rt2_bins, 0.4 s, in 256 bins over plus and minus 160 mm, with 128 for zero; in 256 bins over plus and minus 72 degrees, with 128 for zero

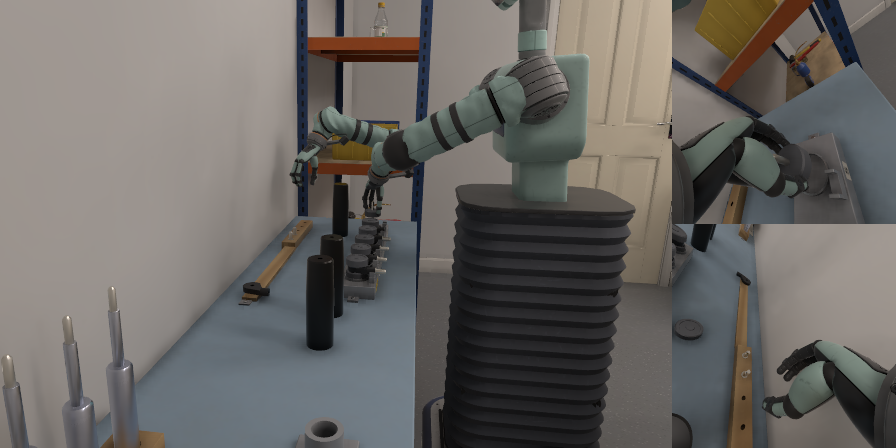R 610 -166 171, -1 0 -100, 64 77 0, 34, tips 13 16 105, 18 62 105, 3 63 105. L 406 -199 88, 0 0 -100, -50 86 0, 43, tips 13 -11 105, 18 -67 106, 3 -67 106. Base. Camera 285 1375 451, 14 -96 -25, -99 -15 1

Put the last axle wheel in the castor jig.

0 128 129 128 128 128 128 148 128 128 128 128 128 128 128 128 128 129 129 128 128 128 128 166 128 128 128 128 128 128 128 128 128 128 128 128
